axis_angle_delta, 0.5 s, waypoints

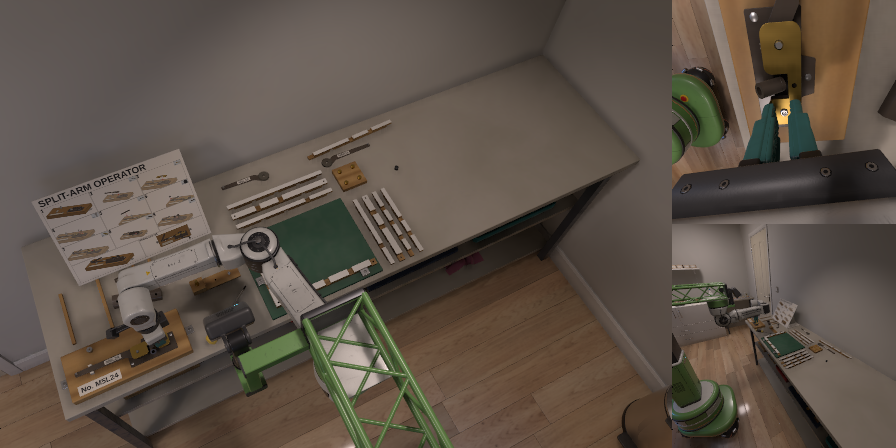R 695 379 921, 0 0 -100, 99 12 0, 15. Base. Camera 33 221 2460, 44 -25 -86, -45 -89 4

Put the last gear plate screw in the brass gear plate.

position: 0.0 0.0 3.3; rotation: 0.02 -0.67 0.75 0.1
base: 0.0 0.0 0.0
